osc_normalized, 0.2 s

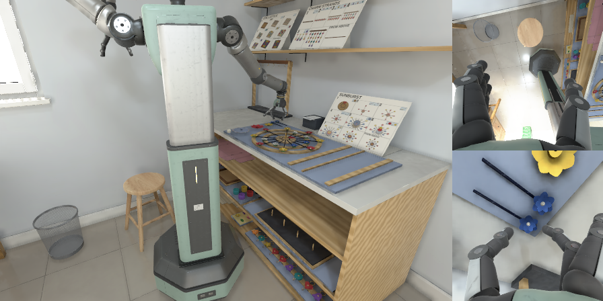R 442 -718 849, 2 5 -100, 60 80 5, 49, tips 0 -34 145, 23 102 129, 0 33 147, -23 101 131. L 411 328 1315, 0 0 -100, 0 -100 0, 126, tips 0 76 145, 23 -74 147, 0 -74 147, -23 -74 147. Base. Camera -1142 111 1308, 89 -24 -38, -26 -96 -2

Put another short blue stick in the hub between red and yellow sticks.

[-0.001, 0.004, -0.008, 0.000, 0.001, 0.007, 0.22, 0.000, 0.000, 0.000, 0.000, 0.000, 0.000, 0.000, 0.000, 0.000, 0.000, 0.000, 0.000, 0.000, 0.000, 0.000, 0.000, 0.000, 0.000, -1.00, 0.000, 0.000, 0.000, 0.000, 0.000, 0.000, 0.000, 0.000, 0.000, 0.000, 0.000, 0.000, 0.000, 0.000, 0.000]
